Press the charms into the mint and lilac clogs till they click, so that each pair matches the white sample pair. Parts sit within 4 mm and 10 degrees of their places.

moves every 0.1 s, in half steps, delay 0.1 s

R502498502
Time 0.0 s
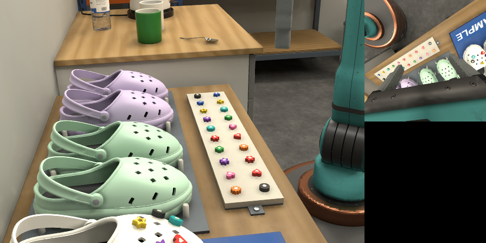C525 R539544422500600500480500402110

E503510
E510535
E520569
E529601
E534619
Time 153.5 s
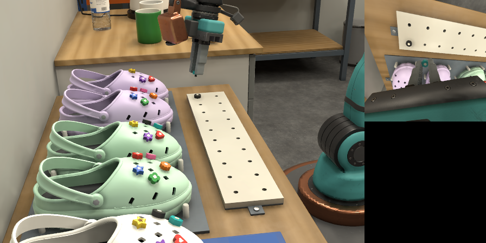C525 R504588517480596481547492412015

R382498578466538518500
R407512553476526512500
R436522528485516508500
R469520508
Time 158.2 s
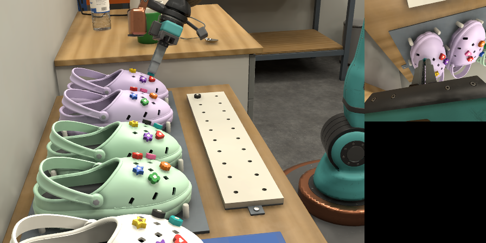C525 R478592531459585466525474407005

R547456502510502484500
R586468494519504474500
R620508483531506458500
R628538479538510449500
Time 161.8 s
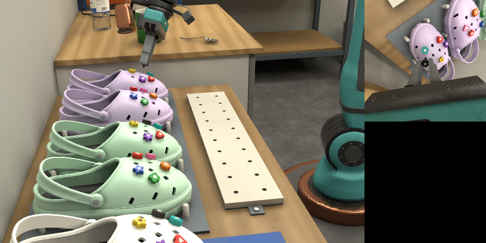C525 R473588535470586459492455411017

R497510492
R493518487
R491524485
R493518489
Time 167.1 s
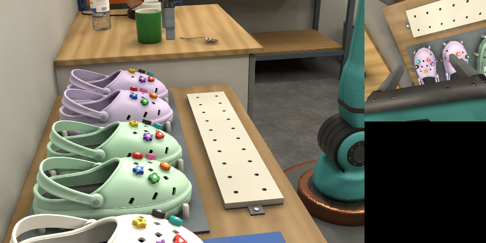C525 R490565521500600500512500401110

done
